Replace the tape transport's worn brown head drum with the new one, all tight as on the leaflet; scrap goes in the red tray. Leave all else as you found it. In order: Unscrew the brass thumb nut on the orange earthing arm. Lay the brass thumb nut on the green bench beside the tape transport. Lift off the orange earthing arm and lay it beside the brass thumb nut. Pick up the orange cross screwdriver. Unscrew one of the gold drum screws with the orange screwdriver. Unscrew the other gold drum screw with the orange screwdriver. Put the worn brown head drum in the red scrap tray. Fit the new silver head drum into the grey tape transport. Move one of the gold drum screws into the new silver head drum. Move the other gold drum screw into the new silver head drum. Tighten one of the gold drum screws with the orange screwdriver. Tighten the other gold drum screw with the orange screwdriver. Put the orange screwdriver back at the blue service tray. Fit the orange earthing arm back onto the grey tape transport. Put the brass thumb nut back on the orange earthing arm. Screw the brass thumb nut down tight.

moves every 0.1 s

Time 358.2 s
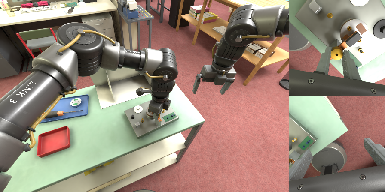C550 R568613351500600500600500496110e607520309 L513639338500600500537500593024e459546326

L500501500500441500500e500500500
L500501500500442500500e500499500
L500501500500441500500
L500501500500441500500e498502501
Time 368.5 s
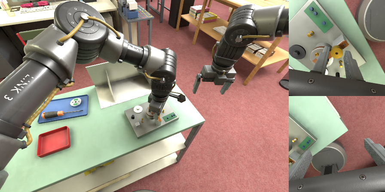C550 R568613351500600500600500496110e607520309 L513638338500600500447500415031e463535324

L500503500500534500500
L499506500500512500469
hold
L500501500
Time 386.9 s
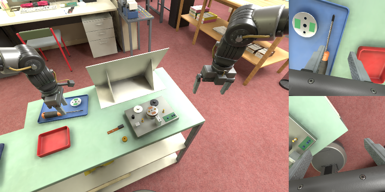C550 R568613351500600500600500496110e607520309 L397642351500600500524500403050e370543305

L477497517500502500500
L486498512501502500500
L494502504
L498503500
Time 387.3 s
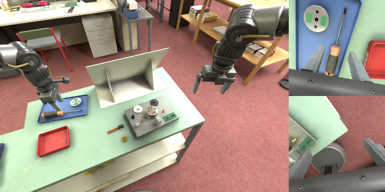C550 R568613351500600500600500496110e607520309 L391642355500600500521500402050e370543305

L500502500
hold
hold
hold
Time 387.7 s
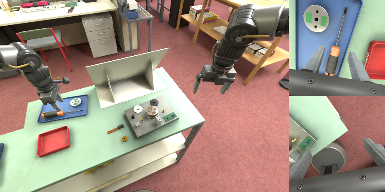C550 R568613351500600500600500496110e607520309 L391643355500600500522500402050e370543305

L501509500500500500474
L502519499
L501525499
L501527500500501500500
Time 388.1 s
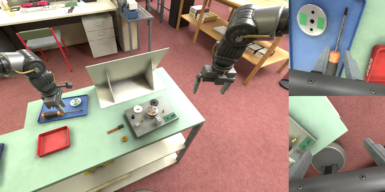C550 R568613351500600500600500496110e607520309 L392651355500600500521500402024e371548306

L501524500
L501519500
L500512500
L500506500500500500476
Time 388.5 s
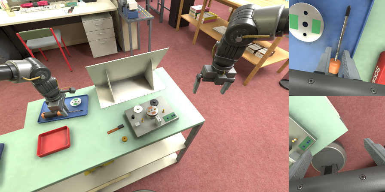C550 R568613351500600500600500496110e607520309 L392659355500600500521500402024e373553308

hold
hold
hold
hold
hold
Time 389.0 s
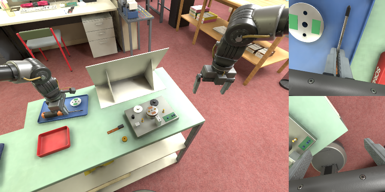C550 R568613351500600500600500496110e607520309 L392659355500600500521500402005e373554308

L500497500
L500484500500497500500
L502468499500492498500
L509454494499478494500
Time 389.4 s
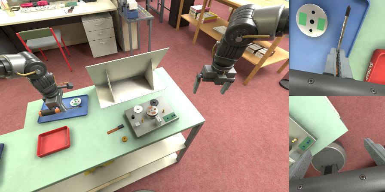C550 R568613351500600500600500496110e607520308 L393649354503600500531499405005e371550306

L518448488497464490500
L531453479495457488500
R498498499500500501460 L543463472492455488500e484491482
R489493494500500504460 L551472468490454488500e487496485
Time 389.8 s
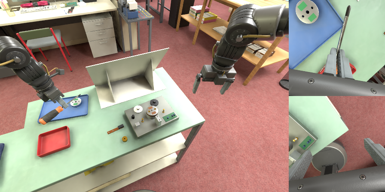C550 R567612351499600500600501496108e607520309 L408631345520598500581483444005e363544298

R479487488500500508460 L555479465488455487500e488503486
R468481482501500512460 L556481464486455487500e491507489
R460475478501500515464 L557481466483456487500e496505495
R455472476500500517500 L560481472481457487500
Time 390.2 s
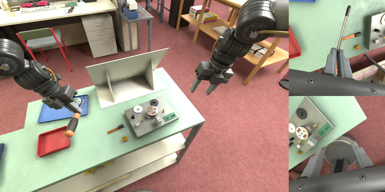C550 R552603343480598501598520496051e612519305 L432622330538592499592462511005e359545293

R453471475500500518500 L563481478479457487500
R453471475500500518500 L565481484477458488500
R454471475500500518500 L566481489475460488500
R454470475500500518500e509503494 L566480493474461488500e523505524
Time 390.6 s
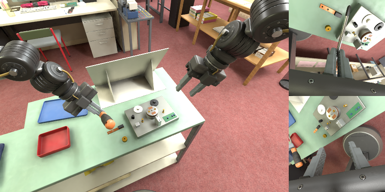C550 R532591331455589502589545496050e618520301 L460614324555584498557464574005e364548300

R456471476501500518500e506503496 L564481494473463488500e524505523
R460474478501499516500 L558482494474468489500e525508521
R467478482500499513500 L550485495477473490500e522509519
R475484487499500510500 L538489497482480492500
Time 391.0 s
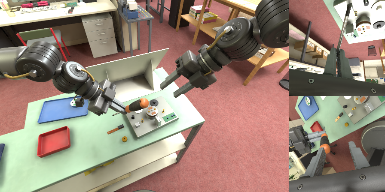C550 R516580323437578502578563497050e619521301 L483607322568574497513491599005e375550309

R481488490500500508500 L527492498487486494500
R488495495 L516497499493493497500
R495501498 L508501499
R498501500
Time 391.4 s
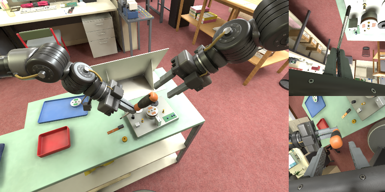C550 R512579321434575503575567497050e618522302 L489606322570571497504500600005e379552313

hold
hold
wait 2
R492509500
R484518500
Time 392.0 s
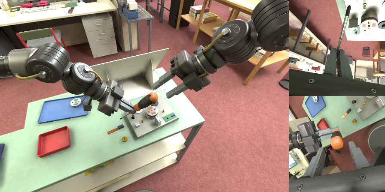C550 R510580321433575502575567497050e617523303 L489606322570571497504500600005e379553313

R480522501500501501500
R479523501
R480523500500500500500
R483520500
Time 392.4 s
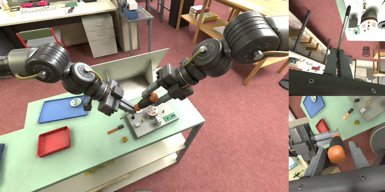C550 R501590321433574502574567497050e609529310 L489606322570571497504500600005e379553313

R489512500
R495505500
hold
hold
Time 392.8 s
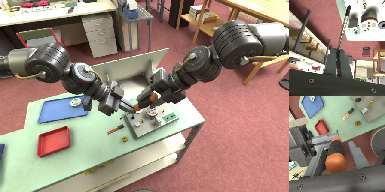C550 R498594321433574503574567497050e606532313 L489606322570571497504500600005e380553313

R500499500500500500460
R500500500500500500460
R500500500500500500460
R500500500500500500460
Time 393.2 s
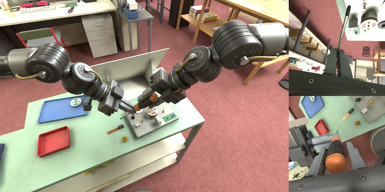C550 R498594321433574503574567497034e606532313 L489606322570571497504500600005e380553313

R500499500500500500466
hold
hold
hold
L500500500500499500525
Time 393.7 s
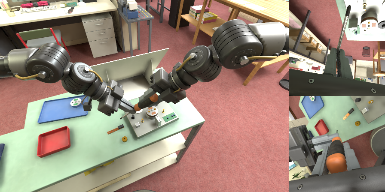C550 R498594322433574502574567497029e606531313 L489606322571571497504500600005e379553313

R500500499
hold
hold
hold
hold
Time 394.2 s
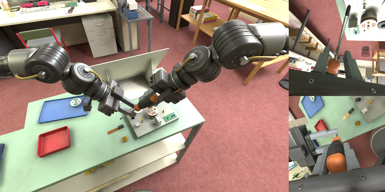C550 R498594321433574503574567497029e606531313 L489606322571571498503500600030e379553313

L494495500501501501500
L482485501502503502500
L468492505509511509500
L455515513518523521500
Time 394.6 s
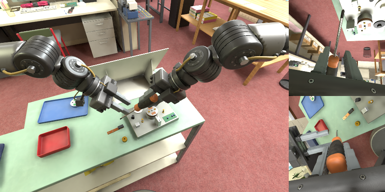C550 R498594321433574502574567497029e606532313 L482603323566575497511494599030e376547310

R501500505493510497500e493491501 L450535520522532528540e516474508
R504502514479526491500e480483504 L451544523521538531540
R504504519470538487500e473478506 L453545523517539530540
R503503520470544485500e469480507 L458539520511535527538
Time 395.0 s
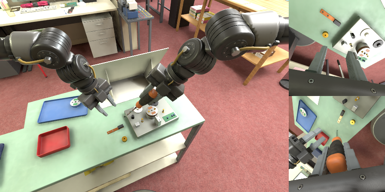C550 R499594326443582502573552455029e598525314 L461619332528596498565483574048e384539315

R503503519473546485500e467483507 L464532515507529523500
R504502519476548485500 L474524511504522518500e528493513
R505502519479550485500 L484515508502515512500e523491509
R505502519482550485500 L493506504e512494504
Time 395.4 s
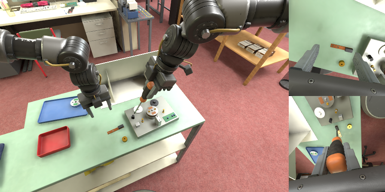C550 R501596335465594502526511404029e584519317 L449630337501600499588499547072e396536321

R504502519485550485500
R504502519488552485500e458492502
R504503519491552485500e456488498
R505503518494551485500e452484494
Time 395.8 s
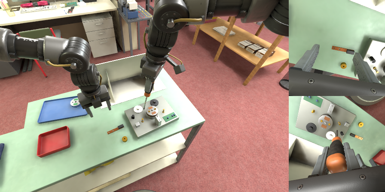C550 R503597343489599500451495413029e566515318 L449631337500600500589500546072e396536321

R504503513497539488500e461487493
R502503507500519494500e480493496
R501503502e495497498
hold
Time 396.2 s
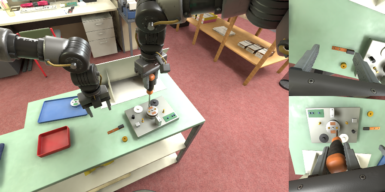C550 R504598347501600500423500436029e555511316 L449631337500600500589500546072e396536321

hold
hold
hold
hold
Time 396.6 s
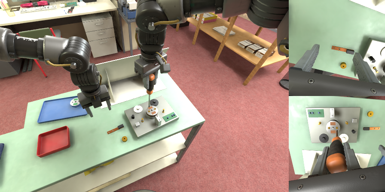C550 R504598347500600500423500436029e555511316 L449630337500600500589500546072e396536321

R500507499500514500500
R500514498500529500500
R500515499500532500500
R501514499500528500500
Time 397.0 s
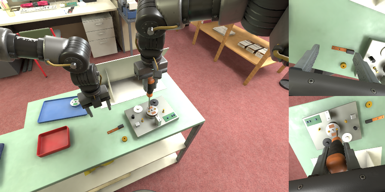C550 R504603347500600500406500465029e556516318 L449630337500600500589500546072e396536321

R500512499500516500500
R500510499500505500500
hold
hold
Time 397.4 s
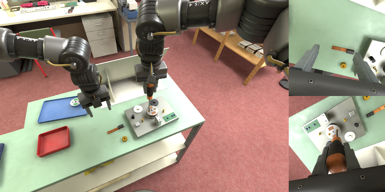C550 R504606347500600500402501479029e556520320 L449630337500600500589500546072e396536321

R500503500
hold
R500503500500496501500
R500502500500475501500e499493498
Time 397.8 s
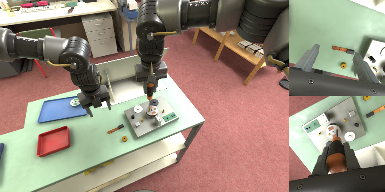C550 R504606347500600500403500477029e557520320 L449630337500600500589500546072e396536321

R500502500499453500500
R500502500500443500500
R500502500500442500500e495487494
R500502501499441500500
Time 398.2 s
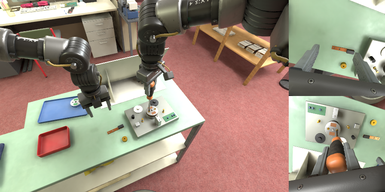C550 R504607347500600500446500416029e555514317 L449631337500600500589500546072e396536321

R499502500500441500500
R499502500500442500500e492488494
R499502500500442500500
R499502500500441500500
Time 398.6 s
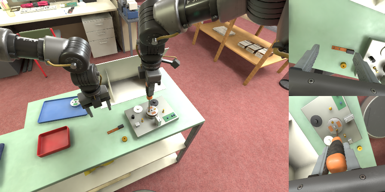C550 R504607347500600500530500405029e551509315 L449631337500600500589500546072e396536321

R499502500500441500500
R499502500500442500500e499499499
R499502500500442500500
R500502501499442501500e501501501
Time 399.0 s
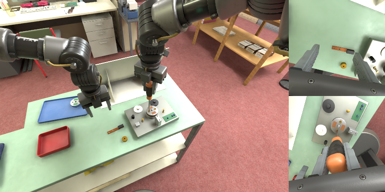C550 R504606347501600500593499463029e549506313 L449631337500600500589500546072e396536321

R500502500500442501500e502503502
R499502500500441501500e501501501
R499502500500442501500e501501501
R499502500500442501500e502502502
